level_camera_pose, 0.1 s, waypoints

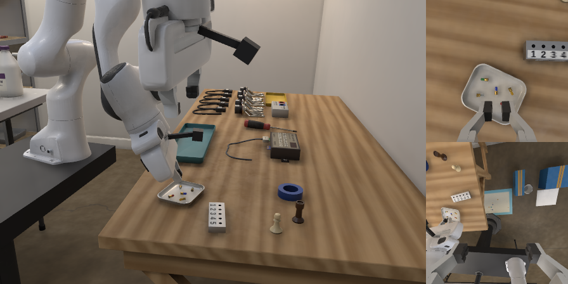R -38 124 532, 7 100 4, -24 6 -97, 80. L -74 385 837, 50 87 2, 3 0 -100, 13. Camera 443, 1 34 94, 100 -3 0
R490531383507600504476506403080 L481596459550587502503500400013

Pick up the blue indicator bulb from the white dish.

L485602460549587501503500400013
